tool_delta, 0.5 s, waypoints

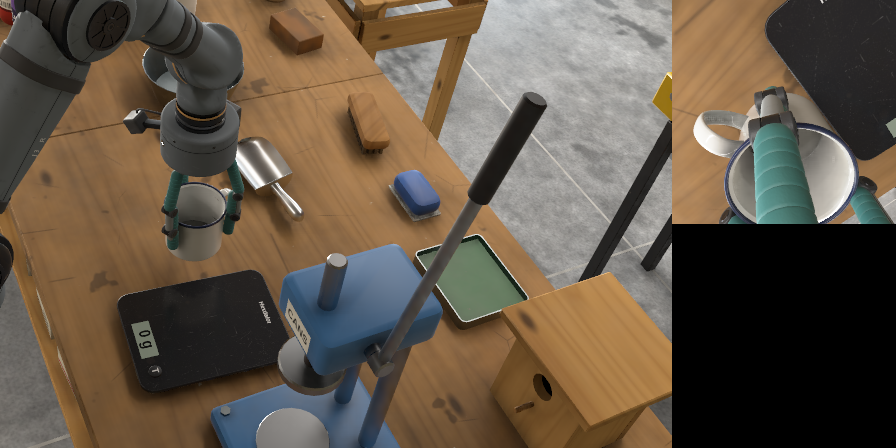R -51 955 887, 1 100 1, 46 0 -89, 83. Camera 1055, 12 72 69, 99 -16 0

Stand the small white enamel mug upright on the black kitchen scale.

R488610513499500500492
